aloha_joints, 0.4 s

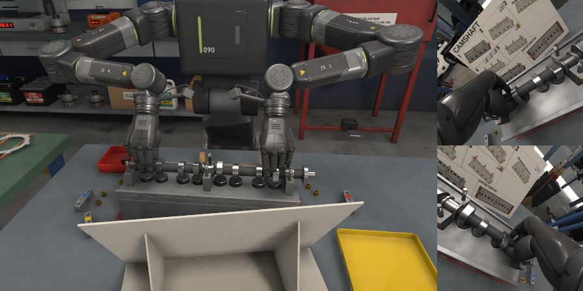R joints 73 45 -88 121 37 -80 80, 445 -136 136, 0 0 -100, 100 1 0, 4, tips 16 33 124, 16 60 125, 7 45 62, -10 43 56, -22 41 51. L joints 83 47 -100 123 39 -74 86, 443 152 137, 1 0 -100, -100 -1 -1, 5, tips 15 -32 124, 16 -60 126, 7 -45 63, -10 -43 56, -22 -41 51. Torso joints 343. Base. Camera 1078 128 582, -86 -13 -50, -13 99 -2
[1.452, 0.826, -1.744, 2.139, 0.682, -1.297, 1.507, 0.05, 0.015, -0.032, 0.124, 0.016, -0.060, 0.126, 0.007, -0.045, 0.063, -0.010, -0.043, 0.056, -0.022, -0.041, 0.051, 1.275, 0.786, -1.536, 2.116, 0.653, -1.388, 1.397, 0.04, 0.016, 0.033, 0.124, 0.016, 0.060, 0.125, 0.007, 0.045, 0.062, -0.010, 0.043, 0.056, -0.022, 0.041, 0.051, 0.343, 0.000, 0.000, 0.000]

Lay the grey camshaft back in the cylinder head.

[1.442, 0.825, -1.748, 2.137, 0.674, -1.292, 1.509, 0.05, 0.015, -0.031, 0.124, 0.016, -0.061, 0.126, 0.007, -0.045, 0.063, -0.010, -0.043, 0.056, -0.021, -0.041, 0.051, 1.269, 0.785, -1.539, 2.113, 0.649, -1.384, 1.398, 0.04, 0.016, 0.032, 0.123, 0.016, 0.061, 0.125, 0.007, 0.045, 0.062, -0.011, 0.044, 0.055, -0.022, 0.041, 0.051, 0.343, 0.000, 0.000, 0.000]
